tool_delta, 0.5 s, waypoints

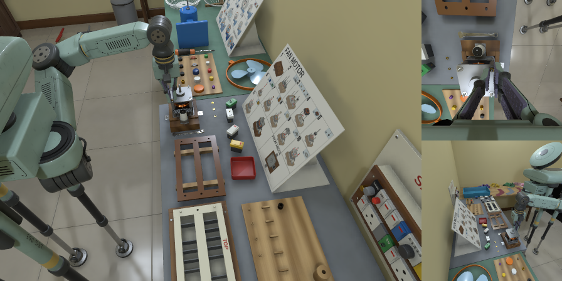R -165 638 781, 0 100 0, -99 0 -14, 7. Base. Camera 770, -3 75 66, 100 4 0

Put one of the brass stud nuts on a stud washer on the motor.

R503495501500500615507 B500500500
